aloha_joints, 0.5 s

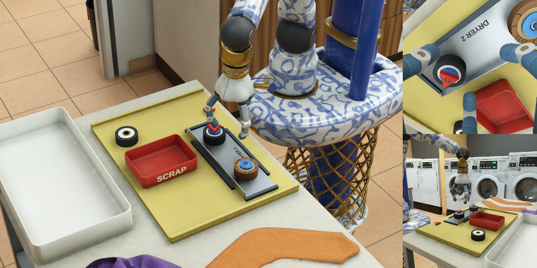R joints -28 10 2 107 -1 64 9, 406 192 109, -1 -2 -100, 94 35 -2, 73, tips 0 -44 146, 39 22 147, -39 22 147. Torso joints 469. Camera 1166 1216 1107, -42 -65 -63, -84 55 0
[-0.488, 0.180, 0.028, 1.861, -0.017, 1.123, 0.164, 0.51, 0.000, -0.044, 0.146, 0.039, 0.022, 0.147, -0.039, 0.022, 0.147, 0.469]

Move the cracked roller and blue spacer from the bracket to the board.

[-0.674, 0.351, -0.043, 1.627, 0.013, 1.173, 0.654, 0.51, 0.000, -0.044, 0.147, 0.038, 0.022, 0.147, -0.039, 0.022, 0.147, 0.469]
